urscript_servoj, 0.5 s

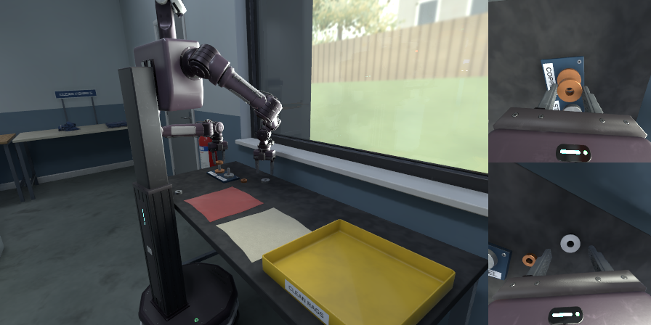R joints 43 32 -70 75 -69 -34 100, 452 -166 59, 0 0 -100, 33 -94 0, 72. L joints -10 3 -20 100 25 -89 64, 384 144 79, 0 0 -100, 94 -34 0, 47. Torso joints 912. Base. Camera -572 -1106 526, 65 70 -28, 72 -69 -5
servoj([0.7521, 0.5627, -1.2219, 1.3120, -1.2100, -0.5965, 1.7403]) # right
rq_move(87) # right
servoj([-0.1716, 0.0538, -0.3438, 1.7389, 0.4450, -1.5523, 1.1239]) # left
rq_move(145) # left
set_torso([0.912])
set_base([0.000, 0.000, 0.0000])

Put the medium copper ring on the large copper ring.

servoj([0.7206, 0.5041, -1.2596, 1.1597, -1.0749, -0.5742, 1.6136]) # right
rq_move(175) # right
servoj([-0.1693, -0.0062, -0.2924, 1.6119, 0.4183, -1.4370, 1.0934]) # left
rq_move(108) # left
set_base([0.000, 0.000, 0.0001])
